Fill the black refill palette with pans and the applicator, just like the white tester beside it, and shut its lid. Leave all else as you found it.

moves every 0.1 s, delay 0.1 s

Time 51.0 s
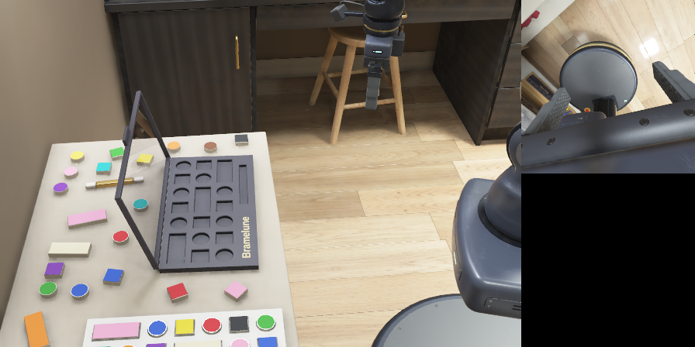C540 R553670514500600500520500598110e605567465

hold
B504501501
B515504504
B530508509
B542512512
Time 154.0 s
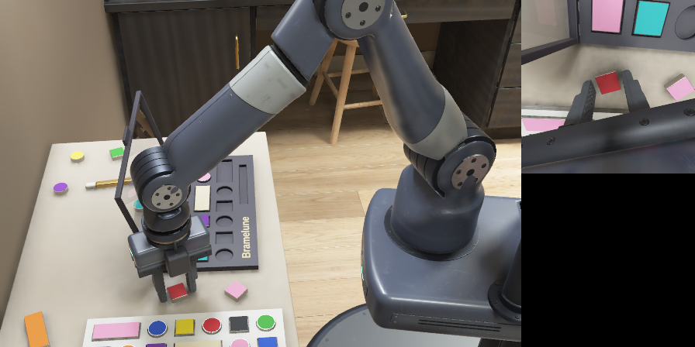C540 R465696408500600501591500541037e525581430

R501500501
hold
R501499501
R501493500
R501487501499500500495
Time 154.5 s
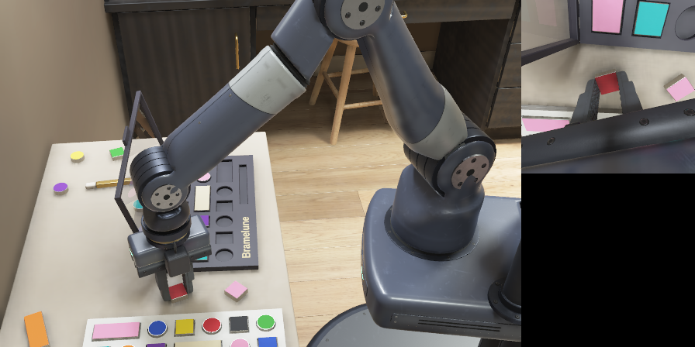C540 R465696408500600501591500541026e525582430

R503484505500501501500
R507484511500504500500
R516485522500508500500
R522489534501512500500
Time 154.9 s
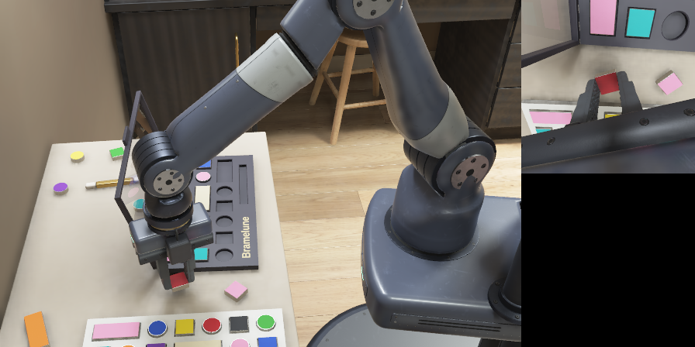C540 R466690410500600500592500539026e529578432

R525495541501514500500
R524500541500514500500
R521503537500513500500
R518505531500512500500
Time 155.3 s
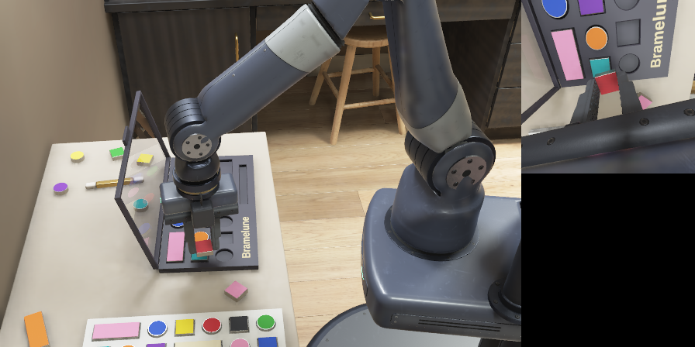C540 R476688426499600501598500520026e538573440

R513506523500509500500
R509505515500506500500
R504503507500503500500
R501500502500501500500
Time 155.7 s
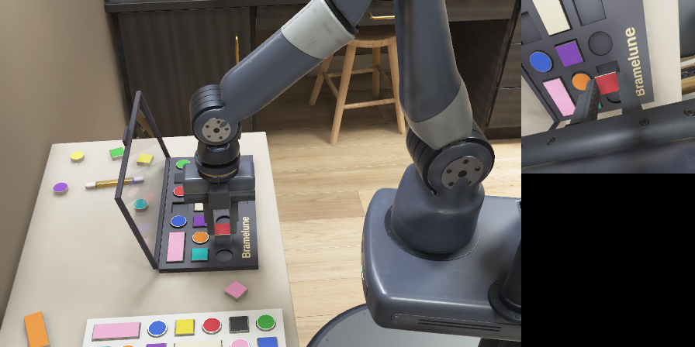C540 R482690437500600500600500506026e541571444

hold
hold
R501503500
R500506500
R500507500
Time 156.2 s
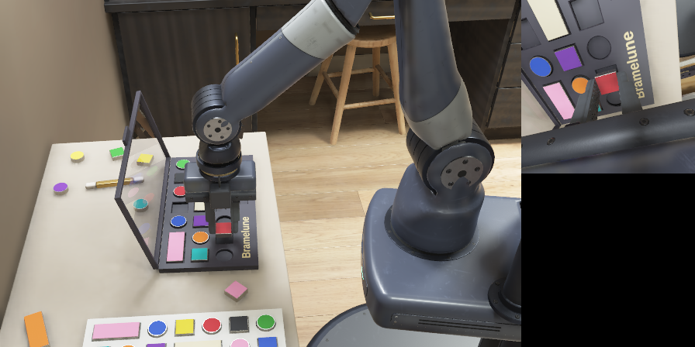C540 R482691437500600500600500505026e541571444

R500507500
R501506500
R501505501500500500510
R500502501500500500504
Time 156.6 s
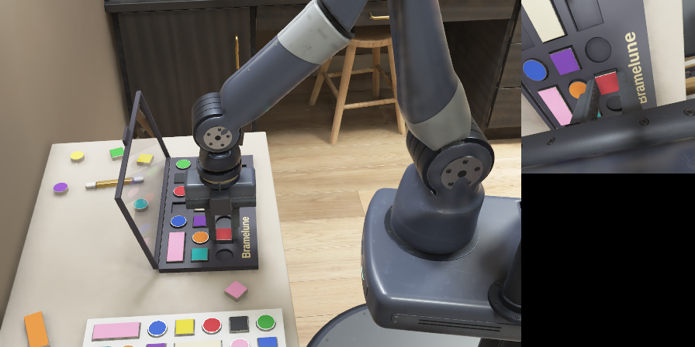C540 R482694437500600500600500505026e538572444

hold
R500494500
R500487501
R498478502500499500500
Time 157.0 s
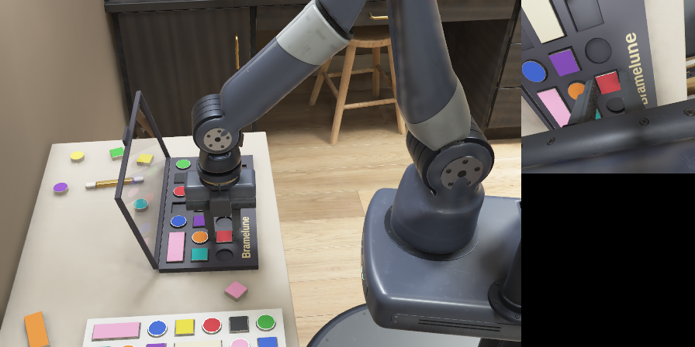C540 R482694437500600500600500505030e538572444

R494470503500497500507
R489463504501494500500
R483457506502492500500
R479454509503490500500
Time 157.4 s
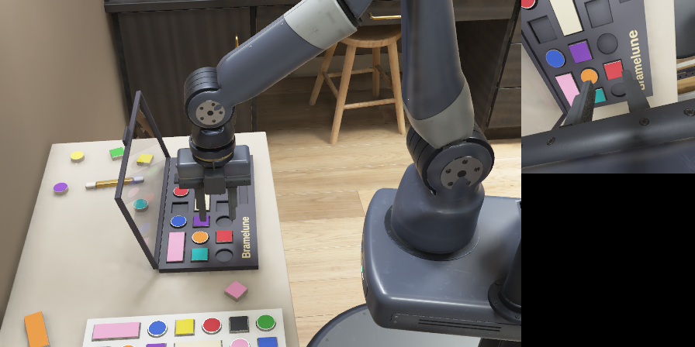C540 R479681438500600501599500510037e545570445

R475455511504488501500
R471458512504486501500
R468461513504485501500
R465467514504485501500
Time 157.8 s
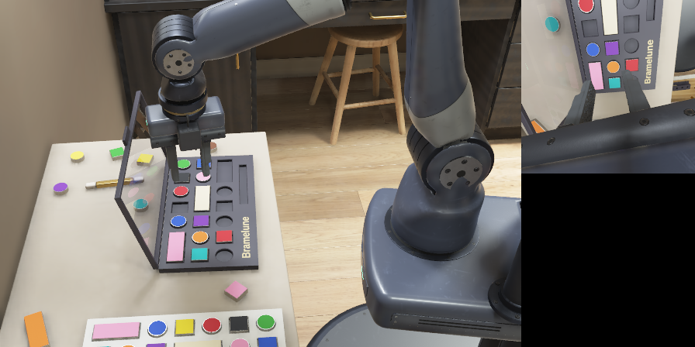C540 R468661442498600506596500528037e547569446

R463472515504484502500
R461478516504483502500
R460483516504483503500
R459491517504483503500
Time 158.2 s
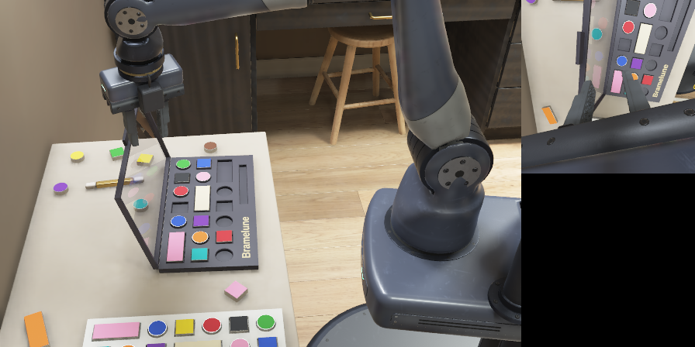C540 R452649449494599511586500550037e538572447

R459498517504483503500
R458506517503483503500
R458512517503484504500
R458521517503484504500
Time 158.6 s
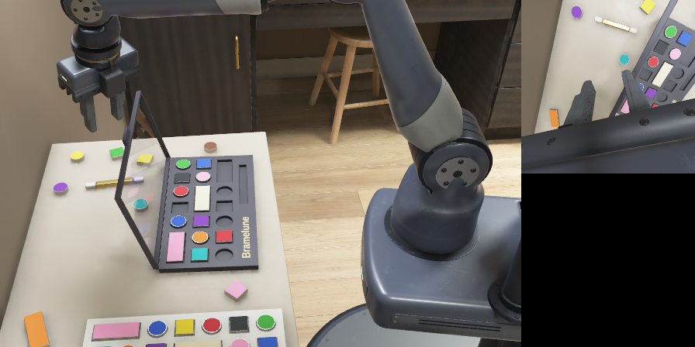C540 R433647455487598514571500571037e525579448

R461529517503485504500
R466535516502487504500
R471539514502488504500
R477542512502489504500
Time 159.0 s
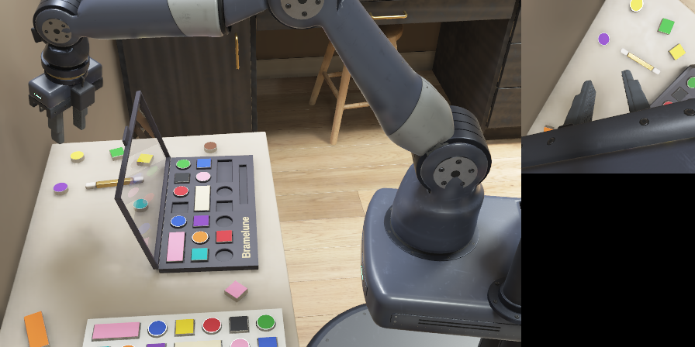C540 R416660463479597514553500585037e512589451

R481544511501490504500
R487542511501492503500
R493536510501494503500
R497528507501495503500
